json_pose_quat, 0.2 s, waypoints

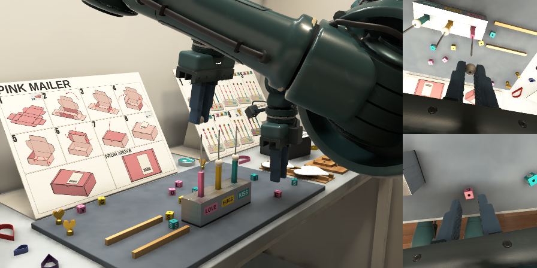R 373 -147 65, 0 0 -100, 11 -99 0, 25. L 427 65 220, 18 0 -98, -1 100 0, 14. Base. Camera -101 686 370, 63 -75 -22, -76 -65 1
{"right": {"position": [0.373, -0.147, 0.065], "rotation": [0.001, -0.998, -0.056, 0.001], "gripper": 0.025}, "left": {"position": [0.427, 0.065, 0.220], "rotation": [0.090, -0.004, 0.996, 0.001], "gripper": 0.014}, "base": [0.000, 0.000, 0.000]}

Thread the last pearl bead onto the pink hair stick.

{"right": {"position": [0.374, -0.147, 0.065]}, "left": {"position": [0.421, 0.065, 0.218], "rotation": [0.085, -0.004, 0.996, 0.002], "gripper": 0.010}}
